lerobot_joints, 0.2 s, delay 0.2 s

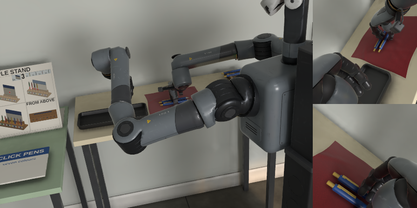R joints 88 8 -79 60 -141 80 -88, 622 148 821, 20 -5 -98, 95 -25 20, 21, tips 17 28 124, 25 66 125, 6 65 125, -13 40 66. L joints 20 70 3 105 88 -86 -21, 545 391 942, -5 6 -100, -72 69 8, 30, tips 17 -23 124, 26 -70 125, 6 -70 125, -13 -40 66. Torso joints 546. Base. Camera -762 717 1622, 83 -29 -48, -38 -92 -11
{"right_j1.pos": 87.6, "right_j2.pos": 7.8, "right_j3.pos": -78.9, "right_j4.pos": 60.3, "right_j5.pos": -140.9, "right_j6.pos": 80.3, "right_j7.pos": -88.4, "right_grip.pos": 22, "right_thumb_x.pos": 16.9, "right_thumb_y.pos": 27.9, "right_thumb_z.pos": 123.9, "right_index_x.pos": 25.2, "right_index_y.pos": 65.8, "right_index_z.pos": 124.9, "right_middle_x.pos": 5.6, "right_middle_y.pos": 65.4, "right_middle_z.pos": 124.8, "right_ring_x.pos": -13.1, "right_ring_y.pos": 40.2, "right_ring_z.pos": 66.2, "left_j1.pos": 20.0, "left_j2.pos": 69.5, "left_j3.pos": 3.1, "left_j4.pos": 104.5, "left_j5.pos": 88.3, "left_j6.pos": -86.1, "left_j7.pos": -21.5, "left_grip.pos": 31, "left_thumb_x.pos": 16.7, "left_thumb_y.pos": -23.4, "left_thumb_z.pos": 123.5, "left_index_x.pos": 25.6, "left_index_y.pos": -69.7, "left_index_z.pos": 124.9, "left_middle_x.pos": 5.6, "left_middle_y.pos": -69.6, "left_middle_z.pos": 124.6, "left_ring_x.pos": -13.1, "left_ring_y.pos": -40.3, "left_ring_z.pos": 66.5, "t1.pos": 546.5, "forward.pos": 0.0, "left.pos": 0.0, "turn_left.pos": 0.0}

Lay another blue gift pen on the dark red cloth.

{"right_j1.pos": 90.1, "right_j2.pos": 13.2, "right_j3.pos": -77.0, "right_j4.pos": 66.0, "right_j5.pos": -138.3, "right_j6.pos": 82.9, "right_j7.pos": -90.1, "right_grip.pos": 22, "right_thumb_x.pos": 17.2, "right_thumb_y.pos": 27.5, "right_thumb_z.pos": 123.9, "right_index_x.pos": 24.8, "right_index_y.pos": 65.9, "right_index_z.pos": 124.9, "right_middle_x.pos": 5.6, "right_middle_y.pos": 65.3, "right_middle_z.pos": 124.8, "right_ring_x.pos": -13.3, "right_ring_y.pos": 40.5, "right_ring_z.pos": 66.0, "left_j1.pos": 20.2, "left_j2.pos": 69.6, "left_j3.pos": 3.1, "left_j4.pos": 104.6, "left_j5.pos": 88.4, "left_j6.pos": -86.1, "left_j7.pos": -21.3, "left_grip.pos": 31, "left_thumb_x.pos": 16.6, "left_thumb_y.pos": -23.8, "left_thumb_z.pos": 123.8, "left_index_x.pos": 25.4, "left_index_y.pos": -69.9, "left_index_z.pos": 124.9, "left_middle_x.pos": 5.6, "left_middle_y.pos": -69.8, "left_middle_z.pos": 124.7, "left_ring_x.pos": -13.1, "left_ring_y.pos": -40.3, "left_ring_z.pos": 65.8, "t1.pos": 545.7, "forward.pos": 0.0, "left.pos": 0.0, "turn_left.pos": 0.0}
